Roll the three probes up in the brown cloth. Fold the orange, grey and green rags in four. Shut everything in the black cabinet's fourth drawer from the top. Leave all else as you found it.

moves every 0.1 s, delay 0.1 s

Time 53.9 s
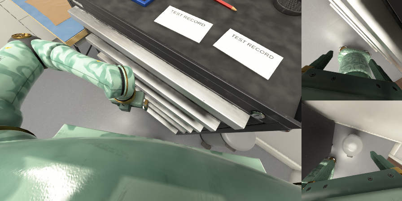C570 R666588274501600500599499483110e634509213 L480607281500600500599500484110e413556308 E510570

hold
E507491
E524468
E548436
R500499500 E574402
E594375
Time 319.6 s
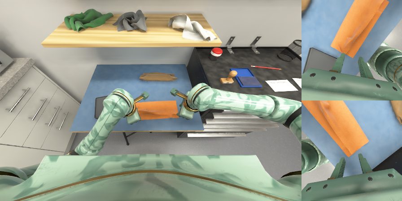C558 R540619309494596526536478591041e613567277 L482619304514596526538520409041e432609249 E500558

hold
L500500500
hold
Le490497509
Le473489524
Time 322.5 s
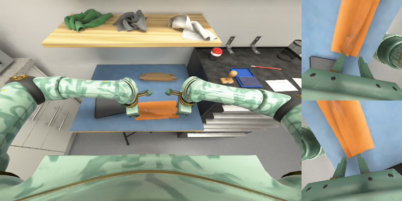C558 R538624311496599510514491599033e609567282 L481622309506599510515509402041e406560296 E500558

R497505502494491497497 L498503507494510505500
R498504502495492497500 L498502506495508504500
R499503501496494498500 L498502504496506503500
R499501500
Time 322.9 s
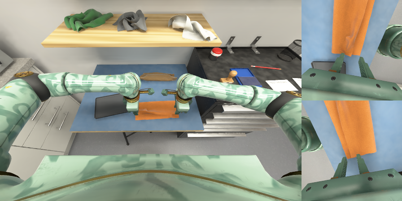C558 R537626312500600501502499600030e605567286 L480623312501600501502501400044e409559298 E500558

hold
L500499500
hold
R500500500 L500500501500500500497
L501501502
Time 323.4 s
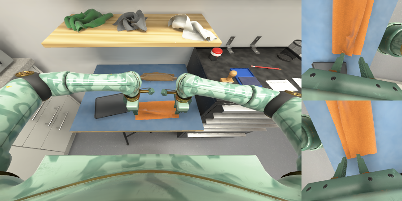C558 R537626312500600500500500600030e604567286 L480623312500600500500500400044e410558299 E500558

L501501505500500500497
L502502509
L502504511501500500496
L502505511
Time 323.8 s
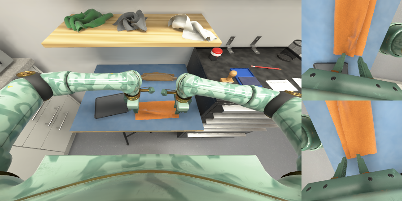C558 R537626312500600500500500600030e604567286 L480624315500600500500500400038e411559299 E500558

L502505510500500500496
L502506508
L502506506
L501507505
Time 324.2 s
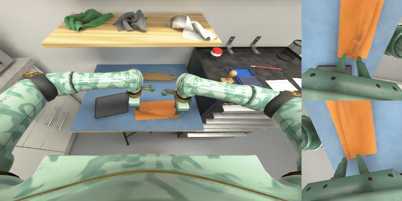C558 R537626312500600500500500600030e604567286 L481627319500600500500500400030e413560300 E500558

L501508503
L500509502
L500509501501500500497
L500510501
